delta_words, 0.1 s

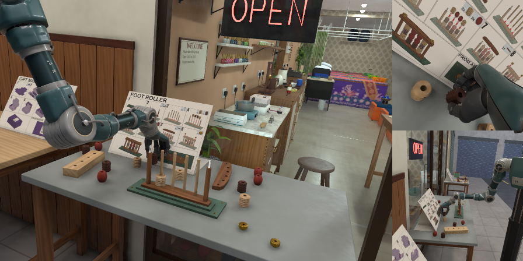R -132 450 1105, 1 100 2, 40 -2 92, 28, tips 15 26 124, 21 69 125, 4 69 125, -12 65 122, -28 67 110. Base. Camera 504, 3 28 96, 100 -9 0

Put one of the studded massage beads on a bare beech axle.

R right 32 up 36 near 34 ccw 3 close 15t501510498i500492498m501495499r500500500l500499500 B500500500
